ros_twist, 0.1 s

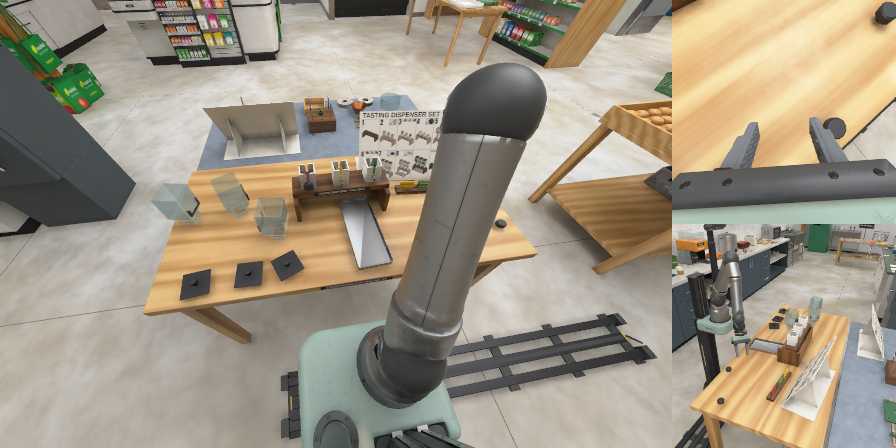R 404 -304 98, 27 -37 -89, -57 -81 16, 57. Base. Camera 6 138 741, 59 -10 -80, -16 -99 0

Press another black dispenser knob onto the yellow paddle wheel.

twist: {linear: {x: -0.073, y: -0.102, z: -0.026}, angular: {x: 0.42, y: 0.28, z: -0.07}}
gripper: {position: 0.057}
cmd_vel: {linear: {x: 0.000, y: 0.000}, angular: {z: 0.00}}
